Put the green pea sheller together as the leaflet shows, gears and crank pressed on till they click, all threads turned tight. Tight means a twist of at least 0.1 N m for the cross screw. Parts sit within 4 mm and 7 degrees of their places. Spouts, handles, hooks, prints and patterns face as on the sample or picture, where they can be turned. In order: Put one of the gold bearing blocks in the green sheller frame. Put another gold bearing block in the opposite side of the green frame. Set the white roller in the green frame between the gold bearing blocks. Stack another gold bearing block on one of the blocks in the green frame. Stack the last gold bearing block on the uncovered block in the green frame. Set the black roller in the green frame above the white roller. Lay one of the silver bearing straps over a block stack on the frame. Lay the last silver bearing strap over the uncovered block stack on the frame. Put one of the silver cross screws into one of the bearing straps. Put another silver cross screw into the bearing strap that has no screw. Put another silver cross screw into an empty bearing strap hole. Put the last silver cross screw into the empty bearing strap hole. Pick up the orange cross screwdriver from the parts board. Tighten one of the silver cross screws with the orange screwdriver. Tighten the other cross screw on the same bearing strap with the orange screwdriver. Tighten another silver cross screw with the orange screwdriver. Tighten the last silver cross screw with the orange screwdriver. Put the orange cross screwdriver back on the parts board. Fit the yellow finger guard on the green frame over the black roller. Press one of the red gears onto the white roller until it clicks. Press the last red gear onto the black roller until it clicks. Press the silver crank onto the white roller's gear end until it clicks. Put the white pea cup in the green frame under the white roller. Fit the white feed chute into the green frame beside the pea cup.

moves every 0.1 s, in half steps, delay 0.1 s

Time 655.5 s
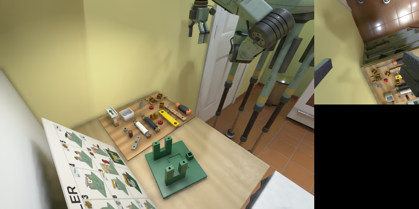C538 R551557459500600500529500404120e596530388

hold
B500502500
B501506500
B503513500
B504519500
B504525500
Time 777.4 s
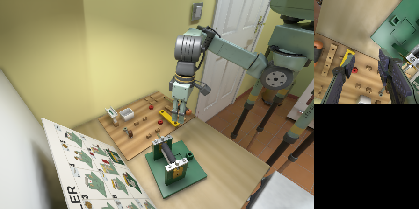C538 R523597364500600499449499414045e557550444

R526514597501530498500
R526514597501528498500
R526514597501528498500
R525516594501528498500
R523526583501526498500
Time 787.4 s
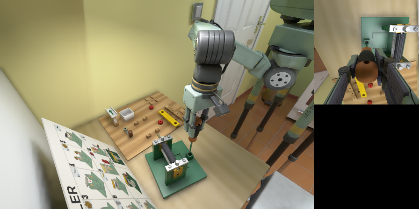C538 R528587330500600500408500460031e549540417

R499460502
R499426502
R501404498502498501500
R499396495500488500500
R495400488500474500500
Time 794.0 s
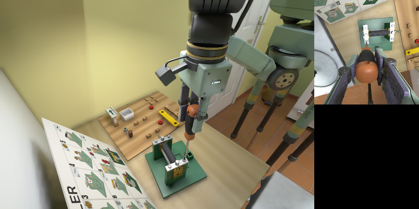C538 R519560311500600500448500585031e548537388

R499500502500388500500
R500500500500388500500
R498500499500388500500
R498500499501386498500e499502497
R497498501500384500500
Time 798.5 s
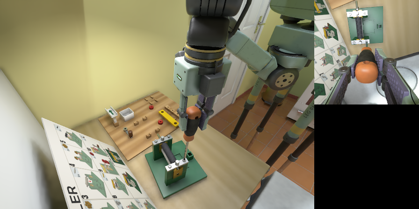C538 R519561311500600500594500535031e552530389

R502498501500408500500
R500502500500390500500
R500500500500388500500
R501500503500386500500
R501500503500386500500
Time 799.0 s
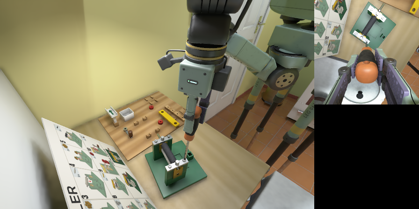C538 R519560311500600500533500595031e550534388

R501502503500386500500
R500500500500386500500
R500500500500386500500
R499500502500388500500
R499500502500386500500
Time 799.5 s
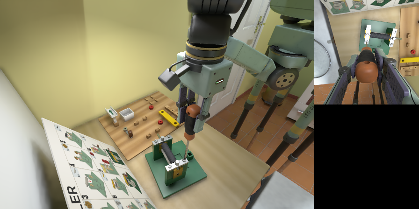C538 R519561311500600500431500573031e548538388

R499500502500386500500
R500500500500388500500e498504499
R498500499500388500500
R498498499500386500500e501498498
R498500499500386500500
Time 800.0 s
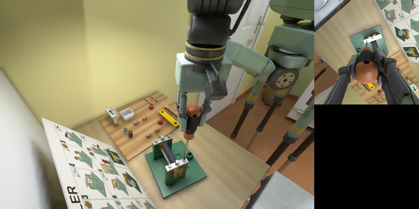C538 R519561311500600500404500474031e547540387

R497500501500384500500e502498501
R498500499500388500500
R500498500500388500500e500498500
R501500498500386500500e502496501
R501500498500386500500
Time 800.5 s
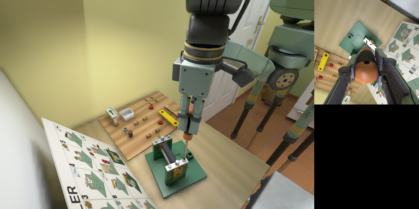C538 R518561311500600500479500402031e547540387

R499500497500396500500e501500498
R498504499500434500500
R499506502500486500500
R500506500500544500500
R502504501500592500500
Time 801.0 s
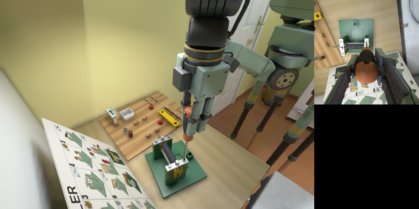C538 R518561311500600500533500406031e547540387

R502504501500612500500
R499504502500616500500
R500504500501616498500
R500504500501614498500
R502504501500614500500
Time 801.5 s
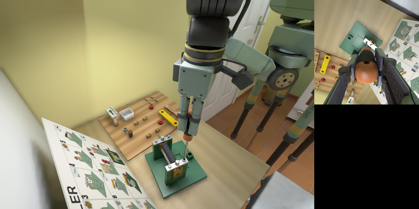C538 R518561311500600500428500431031e549536389

R502504501500616500500
R500504500500616500500
R501504498501614498500
R501504498500614500500
R501504498500616500500e506488501
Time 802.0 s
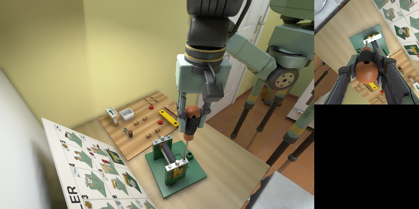C538 R519561311500600500405500532031e552531390

R500504500500616500500e501498503
R498504499500616500500
R498504499500614500500e498504499
R499504497500616500500
R498504499500616500500e498502499
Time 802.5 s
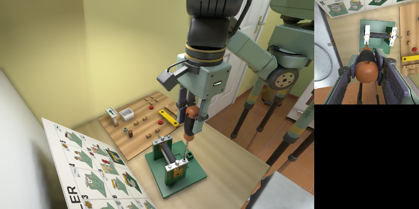C538 R519561311500600500484500599031e552530390

R500504500500616500500e497502501
R498504499500616500500e499502502
R498504499500616500500e498504499
R498504499500616500500
R500504500500606500500
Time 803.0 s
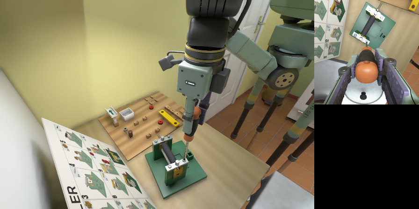C538 R519562311500600500574500568031e552529390

R500504500500566500500
hold
hold
hold
R498498499
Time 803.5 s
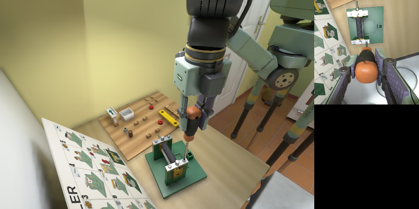C538 R519562311500600499594500533031e553528390

R499492497501492498500
R501492498500452500500
R503496499499408502500
R502500501502390501500
R502502501502386501500
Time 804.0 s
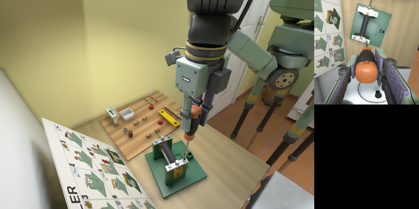C538 R519561311500600500560500580031e552530389

R502502501500388500500
R499500502500388500500
R499500502500386500500
R499500502500386500500
R499502502500386500500
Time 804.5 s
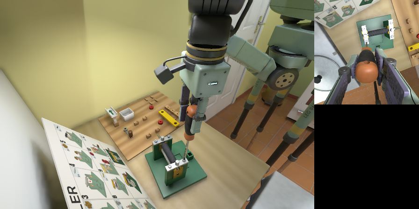C538 R519561311500600500459500591031e549535389

R499500502500386500500
R500500500500384500500
R500500500500384500500
R500500500500386500500
R497500501500386500500
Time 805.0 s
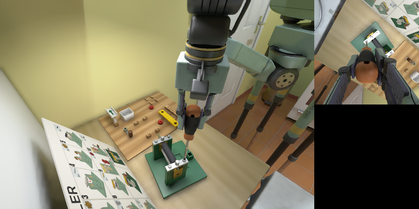C538 R519561311500600500400500505031e547540388

R498500499500386500500e499504495
R500500500502386501500
R500498500502384501500e501498498
R498498499500386500500
R498500499500386500500e500498500
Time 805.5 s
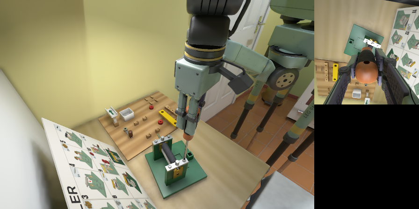C538 R518561311500600500449500414031e547540387

R501502498500386500500
R501500498500384500500e503496499
R501500498500392500500
R500502500500434500500
R500506500500486500500
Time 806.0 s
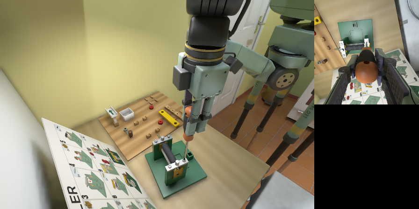C538 R518561311500600500538500408031e547541387

R500506500500544500500
R499504502500592500500
R499504502501614498500
R499504502501616498500
R502504501500616500500
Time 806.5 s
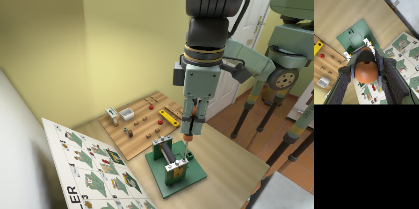C538 R518562311500600500462500407031e548538388

R502504501500614500500
R500504500501618498500e510478506
R500504500501616498500
R503504499500614500500
R503504499500616500500
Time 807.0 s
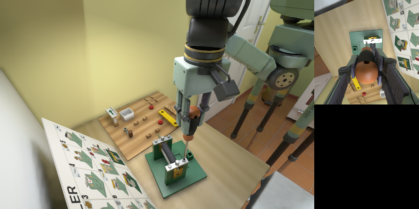C538 R519562311499600500401499490031e550533390

R501504498501614498500
R501504498501614498500
R501504498501614498500e501500498
R500504500500614500500
R500504500500614500500e496506500
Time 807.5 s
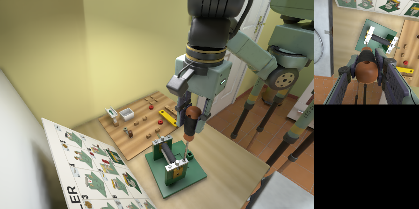C538 R519562311500600500444500583031e552529390

R500504500500616500500
R498504499501614498500e499504497
R498504499501614498500e498506499
R500504500500614500500
R500504500500616500500e499502502
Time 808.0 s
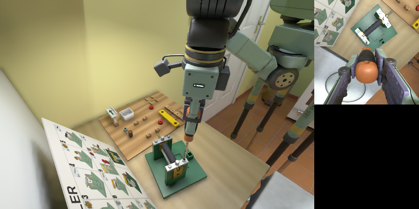C538 R519562311500600500548500588031e552529390

R500504500500614500500
R498504499501608498500
R500504500501566498500
R500504500500524500500
hold
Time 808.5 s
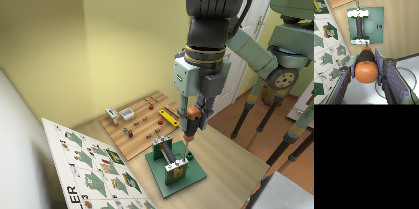C538 R519562311500600500594500533031e553528390

hold
R500498500
R501492498501492498500
R501492498500452500500
R501498498500408500500
R500502500500390500500
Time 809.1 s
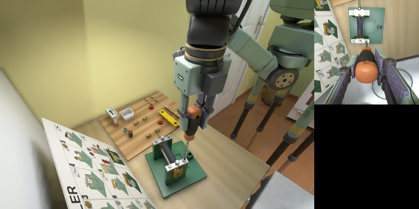C538 R519561311500600500576500565031e552529389

R500500500500388500500
R502500501500384500500
R502500501500388500500
R499502502500386500500
R499502502500388500500
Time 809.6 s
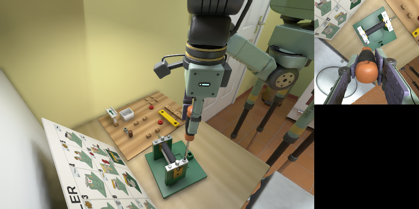C538 R519561311500600500479500598031e550534389

R500502500500386500500
R500500500500386500500
R499500502500384500500
R499500502500386500500
R500498500500386500500
